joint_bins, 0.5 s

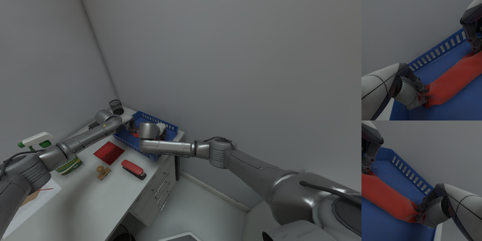R joints 51 11 -67 77 10 -93 100, 687 5 765, 6 -3 -100, 87 -49 7, 0, tips 17 43 135, 27 56 136, 6 55 134, -11 52 132. L joints 53 38 -63 72 56 -38 15, 790 176 766, 6 -4 -100, -84 54 -7, 1, tips 16 -37 135, 25 -53 135, 5 -55 137, -11 -52 132. Torso joints 708. Base. Head -11 43. Camera 138 -15 1411, 71 -15 -68, -20 -98 0

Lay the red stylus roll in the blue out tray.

128 128 128 128 128 128 128 98 124 93 136 130 157 133 128 149 131 128 146 128 128 128 128 128 128 128 128 98 124 161 136 131 98 133 129 103 131 128 110 128 128 128 128 128 128 128
